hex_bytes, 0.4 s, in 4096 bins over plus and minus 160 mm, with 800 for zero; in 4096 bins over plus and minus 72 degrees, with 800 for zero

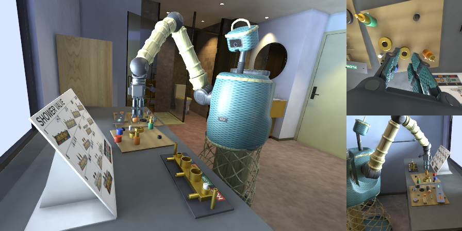R -161 228 858, 1 100 0, 6 0 -100, 30. Base. Camera 364, 2 25 97, 100 -9 0

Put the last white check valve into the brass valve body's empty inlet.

5DA4739C77FB8098ADC52800800800
